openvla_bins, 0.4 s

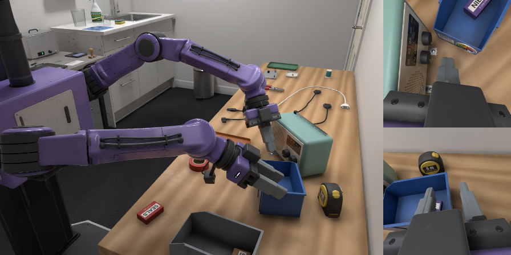R 195 129 654, 86 49 12, -14 47 -87, 44. L 233 59 850, 26 96 -7, -96 26 -4, 0. Camera 520, -1 -88 -47

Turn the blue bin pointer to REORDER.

131 134 131 128 129 129 10 128 149 129 128 129 129 0
